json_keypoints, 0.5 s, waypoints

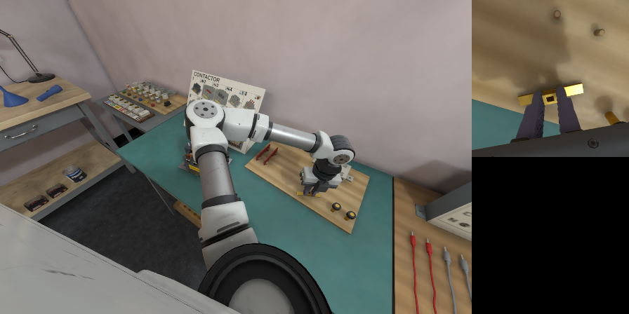R 627 -131 28, 0 0 -100, 21 -98 0, 17. Base. Head 20 47. Camera 245 27 553, 64 23 -73, 34 -94 0
{"arm": {"points": [626.9, -130.7, 148.4, 622.5, -112.3, 28.5, 630.6, -148.9, 28.4]}, "base": [0.0, 0.0, 0.000], "head": [0.345, 0.820]}

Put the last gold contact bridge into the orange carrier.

{"arm": {"points": [627.2, -128.4, 189.0, 623.5, -114.2, 69.1, 630.3, -142.5, 69.0]}, "base": [0.0, 0.1, 0.000]}
